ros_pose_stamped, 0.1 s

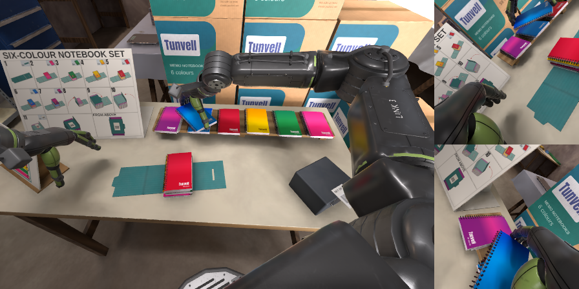R 558 -179 919, 2 1 -100, 99 17 2, 96, tips 14 -25 117, 21 116 118, 4 117 120, -12 116 117, -28 108 100. L 501 157 926, 1 -2 -100, -71 70 -2, 96, tips 15 12 123, 21 -106 124, 4 -106 125, -13 -107 122, -28 -104 102. Base. Camera 93 -34 1321, 59 -29 -75, -44 -90 0
right_pose: {position: {x: 0.5580, y: -0.1789, z: 0.9191}, orientation: {x: 0.645, y: 0.764, z: 0.010, w: 0.004}}
right_gripper: {position: 0.0960}
right_thumb: {thumb_x: 0.0142, thumb_y: -0.0248, thumb_z: 0.1167}
right_index: {index_x: 0.0209, index_y: 0.1161, index_z: 0.1182}
right_middle: {middle_x: 0.0040, middle_y: 0.1167, middle_z: 0.1197}
right_ring: {ring_x: -0.0119, ring_y: 0.1165, ring_z: 0.1165}
right_little: {little_x: -0.0284, little_y: 0.1079, little_z: 0.0996}
left_pose: {position: {x: 0.5011, y: 0.1573, z: 0.9263}, orientation: {x: -0.385, y: 0.923, z: -0.010, w: 0.001}}
left_gripper: {position: 0.0960}
left_thumb: {thumb_x: 0.0151, thumb_y: 0.0120, thumb_z: 0.1231}
left_index: {index_x: 0.0211, index_y: -0.1057, index_z: 0.1242}
left_middle: {middle_x: 0.0040, middle_y: -0.1062, middle_z: 0.1253}
left_ring: {ring_x: -0.0125, ring_y: -0.1069, ring_z: 0.1215}
left_little: {little_x: -0.0281, little_y: -0.1044, little_z: 0.1022}
base: {forward: 0.0000, left: 0.0000, turn_left: 0.000}

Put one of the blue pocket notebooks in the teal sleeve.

right_pose: {position: {x: 0.5436, y: -0.1668, z: 0.9196}, orientation: {x: 0.526, y: 0.851, z: 0.010, w: 0.002}}
right_thumb: {thumb_x: 0.0113, thumb_y: -0.0207, thumb_z: 0.1180}
right_index: {index_x: 0.0208, index_y: 0.1065, index_z: 0.1214}
right_middle: {middle_x: 0.0040, middle_y: 0.1117, middle_z: 0.1208}
right_ring: {ring_x: -0.0122, ring_y: 0.1117, ring_z: 0.1182}
right_little: {little_x: -0.0283, little_y: 0.1077, little_z: 0.0997}
left_pose: {position: {x: 0.5010, y: 0.1573, z: 0.9265}, orientation: {x: -0.385, y: 0.923, z: -0.011, w: 0.001}}
base: {forward: 0.0001, left: 0.0002, turn_left: 0.000}
